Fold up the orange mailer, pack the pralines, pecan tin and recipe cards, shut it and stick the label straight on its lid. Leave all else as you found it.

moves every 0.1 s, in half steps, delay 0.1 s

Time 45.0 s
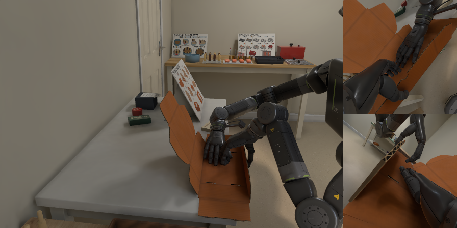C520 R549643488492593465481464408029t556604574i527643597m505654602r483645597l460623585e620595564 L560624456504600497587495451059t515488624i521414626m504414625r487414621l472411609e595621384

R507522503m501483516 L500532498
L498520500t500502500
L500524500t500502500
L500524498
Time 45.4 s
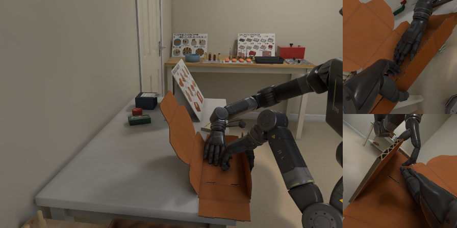C520 R549643488492593465481464408029t556604574i526643597m504654602r482645598l460623585e620595564 L560627456502600499587497451060t515492624i521416625m504416625r487414621l472411609e597623382

hold
hold
R504502512512496496500i501495505 Li501497501m500497501
R507480519512494496500
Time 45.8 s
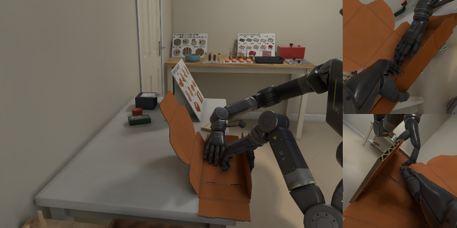C520 R549643488492594466481465408029t556604574i526643598m503653603r482644598l460623585e620595564 L560627456501600500587499451061t515492624i521416625m504416625r487414621l472411609e597623382

R513456530512496496500r501499501e504458528 Li501496501
R520440539510502497500i501500500m502485512r500501499e518450538 Lm500496501
R529426548506510497500i500504496m501494505r500502498e540444551 Li501495500
R540418553502516498500m500509492
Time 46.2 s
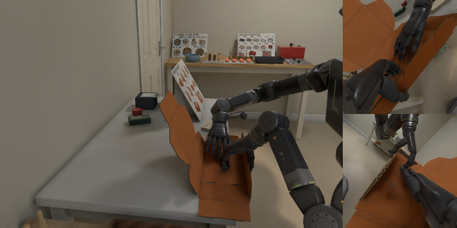C520 R553632495493595470480469407019t556604574i528640600m506636617r482644598l460623585e624586570 L559627456501600500587499451061t515493624i521417625m504416625r487414621l472411609e598623381

R551418555502522498500i499503497m499515487 Li501494500m500496501
R559420558500524500500m499514487 Lt500499500i501494500m500496501
R571432556500526500500 Li501493500
R581444555498528500500 Lm500495502
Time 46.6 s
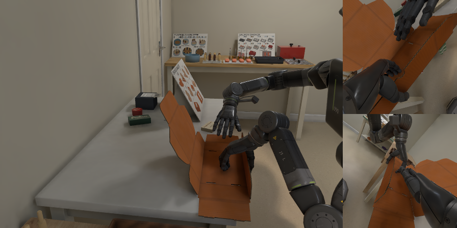C520 R564617506488595472466469411029t556604574i527643597m505653603r482645597l460623585e642575581 L559627456501600499587499451061t515492624i521416625m504415625r487414621l472411609e598623381

R589456551498528498500m500501499
R593462551496530501500
R594466549496530501500 Li501492501
R588468545496530501500
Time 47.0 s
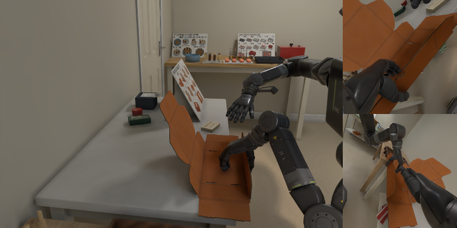C520 R583609516481594473449467421029t556604574i527643597m505654602r482645597l460623585e667556585 L560627456501600499587499451062t515492624i521416625m504415625r487414621l472411609e597623381

R557478530498520498500
Li501492500
Li501492499
hold
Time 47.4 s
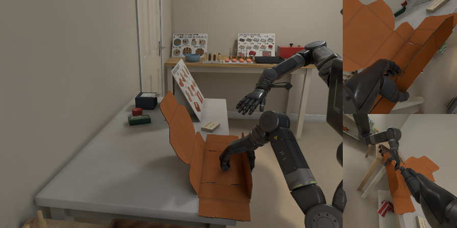C520 R590607520479594473442466426029t556604574i527643597m505654602r482645597l460623585e678545583 L560627456501600499587499451062t515492624i521416626m504414625r487414621l472411609e597623381

hold
Lm499495501
hold
R494500499
R494502499 L500522498i501496500
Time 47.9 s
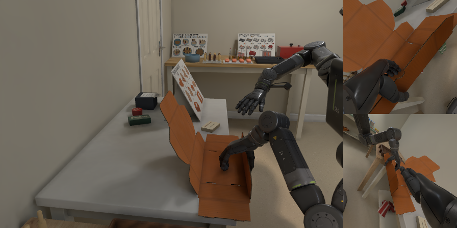C520 R590607520479594473442466426029t556604574i527643597m505654602r482645597l460623585e677545583 L560627456501600499587499451064t515492624i521412625m504415625r487414621l472411609e597623381

Li501497500m500495502
hold
Li501498500
Lm500494502
Li501499500
Rt500496505i501494507m500483514r500495505
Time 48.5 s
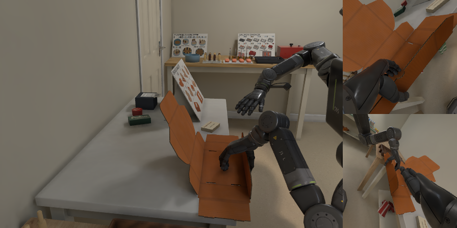C520 R590607520479594473442466426029t556604574i527643597m505654602r482645597l460623585e677546583 L560627456501600499587499451063t515492624i521412625m504415625r487414621l472411609e597623381

Rt497489512i502487513m500432524r502461523l502484513
Rt490483517i502474520m500394493r506410510l509441517 Li500500501
Rt480479515i502478515m501408448r507400466l516417488
Rt480486509m500452442r505432442l514434459 Li500501501m500493503
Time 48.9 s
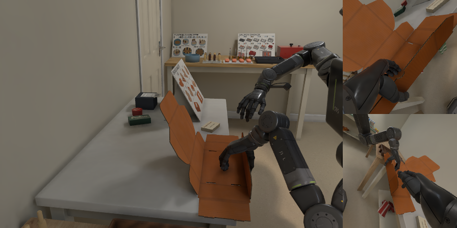C520 R590607520479594473442466426000t545588592i529620616m505549602r488558610l467566602e677546583 L560627456501600499587499451063t515492624i521412626m504415625r487414621l472411609e597623381

Rt488491504i500491504r502478453l511471456 Li500501500m501493502
Rt496497499i499493503r501499483l504497475 Li500502500
Rt500497500m500501495r500500494 Lm501492502
R495510495r500502495l500501496 Li500502500
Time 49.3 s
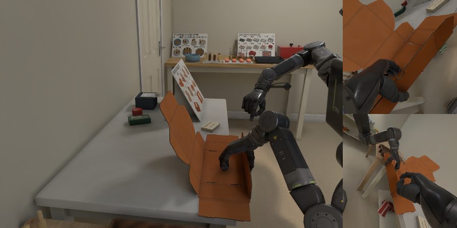C520 R590607520479594473442466426000t533580594i529611621m505540567r490536563l478537557e677546583 L559627456501600499587499451063t515492624i521413626m504416625r487414621l472411609e597623381

R494538487
R492566477t500499500m500500499r500501498 Li500503500m501491502
R492582473
R485574480500498500500
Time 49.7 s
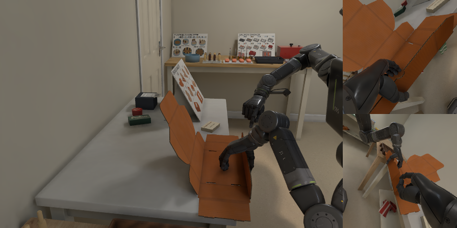C520 R589617516480594473442466426000t533578594i528610621m505540564r490538559l478538555e672551584 L559627456501600499587499451063t515492624i521413625m504416625r487414621l472411609e597623382

R467550497502490500500 Li500504500
R445526510502482502500 Lm500490502
R425508515500476502500
R417500510500474500500 Li499505500
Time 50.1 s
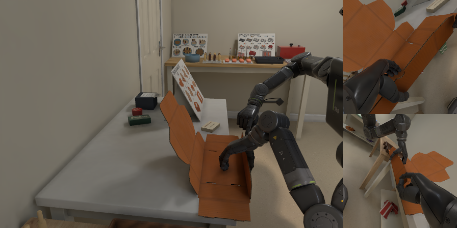C520 R581624517482594471450466420000t533578594i528610621m505540564r490538559l478538555e663562585 L559627456501600499587499451063t515492624i521413625m504416625r487414621l472411609e597623382

R413496497500472498500e411562489 Lm500489502
R414496483500470500500i500500501e402556482
R422496463500470500500 Li499506500
R437498445502474500500i499501500 Lm501488502
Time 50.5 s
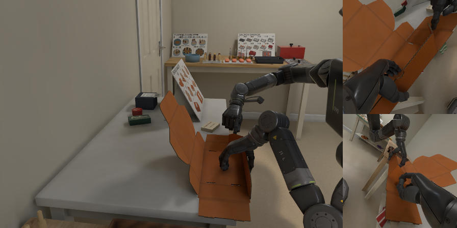C520 R565624515488594468467466412000t533578594i530608622m505540564r490538559l478538555e645573582 L559627456501600499587499451062t515492624i521413625m504416625r487414621l472411609e597623382

R459496429502482500500i499502499
R484496421500488500500 Li500506500
R512496419500494500500i499503499 Lm501487502
R520498442
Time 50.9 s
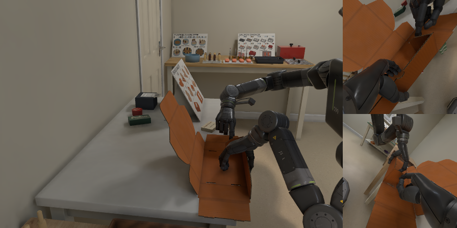C520 R561623501491594467476466409000t533578594i528609622m505540564r490538559l478538555e634579578 L559627456501600499587499451062t515492624i521414625m504416625r487414621l472411609e597623382

R502498498i500503499 Lm501486502
R483498549500502500500 Li500506500
R489500576500506500500
R506500582500512500500i501501499e552474523
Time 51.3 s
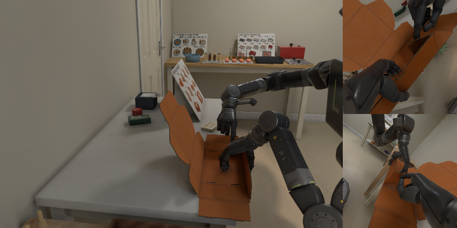C520 R561623505491594468475466409000t533578594i528611621m505540564r490538559l478538555e636578579 L559627456501600499587499451062t515492624i521414625m504416625r487414621l472411609e597623382

R511500587500522500500i501499500e562466525 Lm500486502
R500500593500530500500e560466521
R483500600500532498500e547474515 Lm500485502
R471498591500530500500
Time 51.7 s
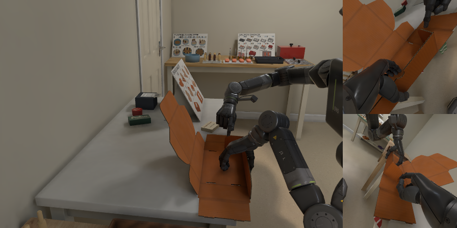C520 R562623523485594469460466415000t533578594i529610621m505540564r490538559l478538555e647572583 L559627456501600499587499451062t515492624i521415625m504415625r487414621l472411609e597623382

R476498556 Lt500501500i500505501
hold
hold
Lm500485502
